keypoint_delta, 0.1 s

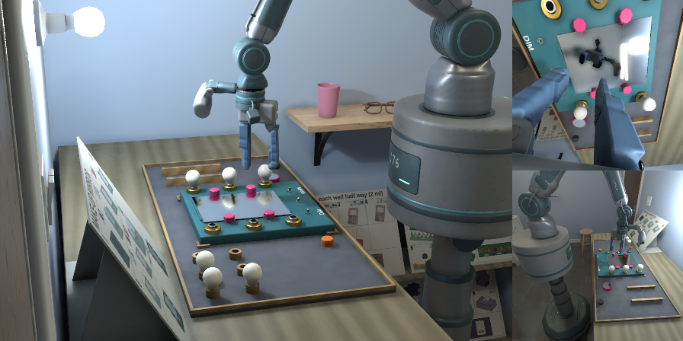R -8 531 1544, 0 100 1, -98 -1 20, 46. Base. Camera 663, 0 34 94, 100 -1 0

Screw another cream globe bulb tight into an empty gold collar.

R489497448500501519498501475 B500500500
